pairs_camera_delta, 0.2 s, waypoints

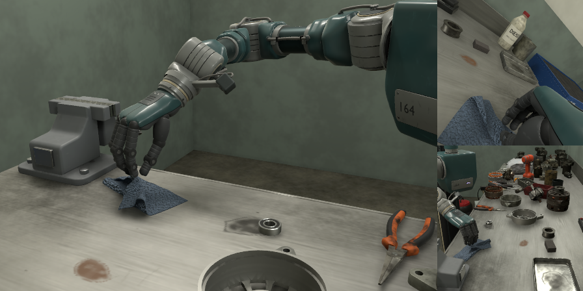R -136 39 730, -18 97 17, -72 -1 -69, 8, tips 15 37 124, 21 59 126, 4 59 125, -13 58 122, -29 59 110. Camera 327, 0 -94 -33

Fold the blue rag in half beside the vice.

position x=+0 y=-14 z=+7 rotation rx=+3.3 ry=+1.1 rz=-3.6 grip=+14 thumb thumb_x=+0 thumb_y=-9 thumb_z=+1 index index_x=+0 index_y=+6 index_z=+0 middle middle_x=+0 middle_y=+6 middle_z=+0 ring ring_x=+0 ring_y=+8 ring_z=+0 little little_x=+1 little_y=+9 little_z=+0
